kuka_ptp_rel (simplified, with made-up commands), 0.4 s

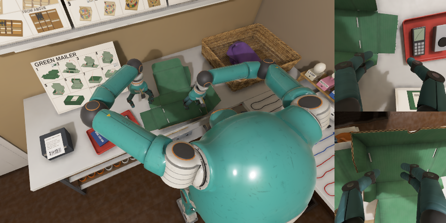R joints 75 37 -69 109 65 -87 -3, 410 -31 72, 13 6 -99, 2 100 6, 45, tips 0 -31 146, 12 31 147, -12 31 147. L joints 83 59 -75 88 94 -84 -45, 495 234 113, -10 -1 -100, 1 100 -1, 75, tips 0 47 146, 12 -46 147, -12 -46 146. Torso joints 476. Base. Camera -119 346 936, 52 -22 -83, -37 -93 2

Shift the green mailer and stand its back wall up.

R: PTP_REL {A1 -3.15, A2 -1.54, A3 -2.78, A4 -3.01, A5 -4.07, A6 3.30, A7 -1.02}
R: GRIP(45.5)
L: PTP_REL {A1 1.60, A2 -14.79, A3 -2.50, A4 -32.34, A5 1.84, A6 -3.30, A7 -17.74}
L: GRIP(75.4)
SET_torso({t1 0.8})
